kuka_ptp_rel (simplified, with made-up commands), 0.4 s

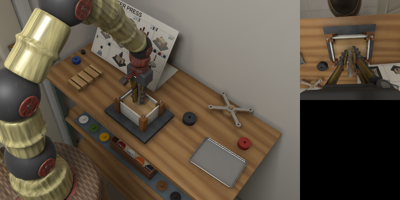R joints -8 7 38 100 0 34 7, 513 68 114, 0 0 -100, -1 100 0, 14. Torso joints 289. Base. Camera -51 -472 1081, 47 41 -78, 68 -73 3

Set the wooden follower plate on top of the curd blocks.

PTP_REL {A1 -0.05, A2 0.15, A3 0.05, A4 -0.09, A5 -0.03, A6 -0.04, A7 0.08}
GRIP(30.2)
